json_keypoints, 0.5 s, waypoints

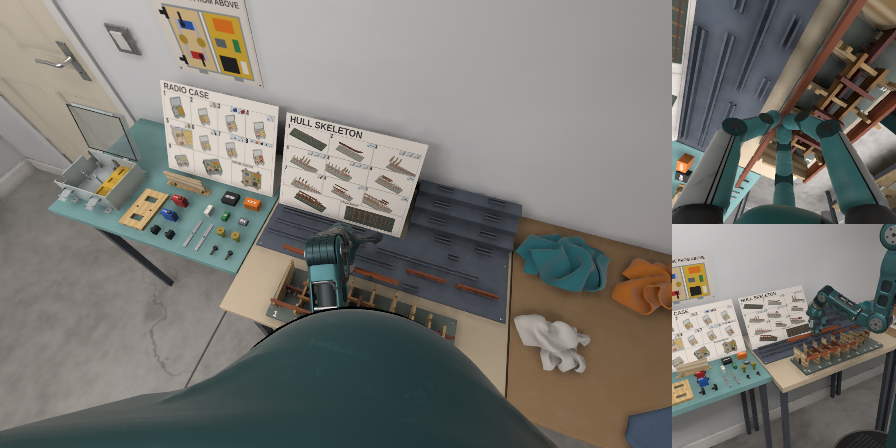R 435 59 926, 7 -1 -100, -98 17 -7, 2, tips 0 -13 154, 6 4 151, -6 4 151. Base. Camera 98 11 1665, 52 9 -85, 16 -99 0
{"arm": {"points": [426.9, 60.1, 1045.5, 445.7, 57.6, 926.5, 424.2, 61.3, 925.1], "thumb": [0.0, -13.4, 153.8], "index": [6.2, 3.6, 151.1], "middle": [-6.2, 3.6, 151.5]}, "base": [0.0, 0.0, 0.000]}

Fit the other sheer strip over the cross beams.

{"arm": {"points": [402.8, 45.8, 1037.6, 421.1, 43.2, 918.6, 400.6, 46.7, 917.2], "thumb": [0.0, 4.6, 144.7], "index": [-8.8, -5.7, 141.0], "middle": [9.5, -6.1, 140.1]}}
